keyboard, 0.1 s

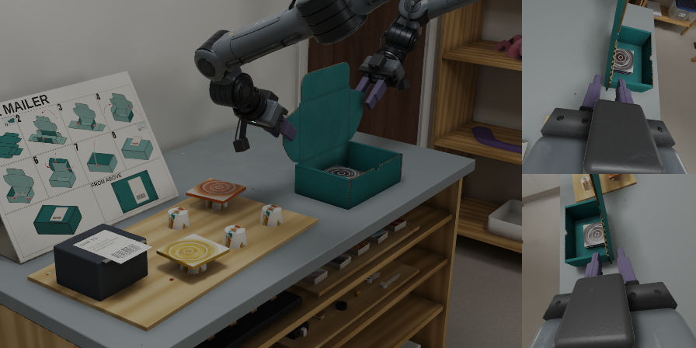R 252 549 1906, -51 62 -60, -76 1 65, 31. L 52 548 1667, 51 61 60, 77 -1 -64, 30. Base. Camera 1548, 0 36 93, 100 -1 0

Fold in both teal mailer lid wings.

R> a2 f3 s3 x6 L> d3 f3 w2 x3
